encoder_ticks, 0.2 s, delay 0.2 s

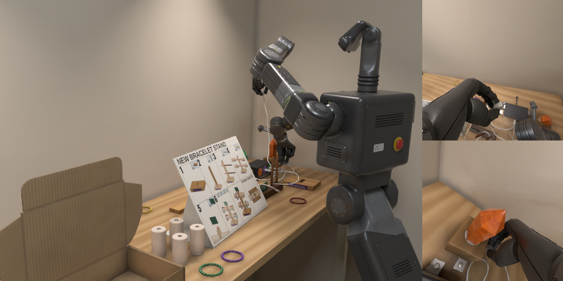R joints 89 14 -120 52 -106 79 -62, 619 -236 49, 0 3 -100, 31 -95 -3, 4, tips 12 36 124, 21 56 126, 4 55 126, -10 43 56, -22 42 51. L joints 120 -5 -96 52 -93 99 -62, 566 -45 414, 16 -30 -94, -51 -84 18, 6, tips 15 -36 124, 24 -57 126, 7 -56 125, -10 -42 56, -22 -42 51. Torso joints 367. Base. Camera -884 1184 604, 82 -54 -22, -55 -84 1
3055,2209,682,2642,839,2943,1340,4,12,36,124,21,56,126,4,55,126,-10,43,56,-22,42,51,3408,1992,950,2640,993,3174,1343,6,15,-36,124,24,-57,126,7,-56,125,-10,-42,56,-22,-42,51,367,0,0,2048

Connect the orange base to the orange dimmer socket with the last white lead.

3053,2203,684,2634,838,2938,1339,0,18,67,109,20,38,118,5,38,117,-10,43,56,-21,41,52,3407,1992,950,2636,992,3173,1340,0,16,-50,119,23,-50,123,6,-49,122,-11,-41,57,-21,-42,51,367,0,0,2048
